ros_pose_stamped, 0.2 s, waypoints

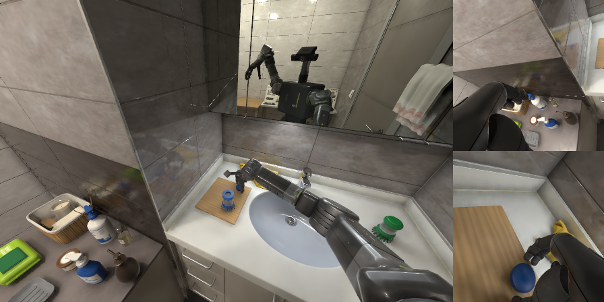R 623 -289 27, 0 0 -100, 99 -17 0, 56, tips 15 11 124, 23 82 126, 6 82 126, -10 40 66, -21 39 59. L 276 245 479, 0 0 -100, -100 0 0, 96, tips 15 12 123, 21 -106 124, 4 -106 125, -13 -107 122, -28 -104 102. Base. Head -18 31. Camera 81 -28 614, 81 -27 -52, -32 -95 0
right_pose: {position: {x: 0.6235, y: -0.2891, z: 0.0265}, orientation: {x: -0.764, y: -0.646, z: 0.002, w: 0.002}}
right_gripper: {position: 0.0564}
right_thumb: {thumb_x: 0.0151, thumb_y: 0.0109, thumb_z: 0.1244}
right_index: {index_x: 0.0234, index_y: 0.0824, index_z: 0.1257}
right_middle: {middle_x: 0.0062, middle_y: 0.0823, middle_z: 0.1256}
right_ring: {ring_x: -0.0098, ring_y: 0.0402, ring_z: 0.0657}
right_little: {little_x: -0.0211, little_y: 0.0394, little_z: 0.0593}
left_pose: {position: {x: 0.2758, y: 0.2454, z: 0.4791}, orientation: {x: 0.708, y: -0.706, z: 0.000, w: 0.001}}
left_gripper: {position: 0.0960}
left_thumb: {thumb_x: 0.0150, thumb_y: 0.0120, thumb_z: 0.1231}
left_index: {index_x: 0.0211, index_y: -0.1057, index_z: 0.1242}
left_middle: {middle_x: 0.0040, middle_y: -0.1062, middle_z: 0.1253}
left_ring: {ring_x: -0.0126, ring_y: -0.1069, ring_z: 0.1215}
left_little: {little_x: -0.0282, little_y: -0.1044, little_z: 0.1022}
base: {forward: 0.0000, left: 0.0000, turn_left: 0.000}
head: {pan: -0.321, tilt: 0.538}

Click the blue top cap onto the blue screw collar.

right_pose: {position: {x: 0.6234, y: -0.2889, z: 0.0265}, orientation: {x: -0.764, y: -0.645, z: 0.002, w: 0.001}}
right_gripper: {position: 0.0505}
right_thumb: {thumb_x: 0.0151, thumb_y: 0.0159, thumb_z: 0.1244}
right_index: {index_x: 0.0234, index_y: 0.0784, index_z: 0.1257}
right_middle: {middle_x: 0.0062, middle_y: 0.0773, middle_z: 0.1256}
right_ring: {ring_x: -0.0098, ring_y: 0.0401, ring_z: 0.0650}
right_little: {little_x: -0.0208, little_y: 0.0394, little_z: 0.0593}
left_pose: {position: {x: 0.2759, y: 0.2454, z: 0.4790}, orientation: {x: 0.708, y: -0.706, z: 0.001, w: 0.001}}
head: {pan: -0.318, tilt: 0.537}
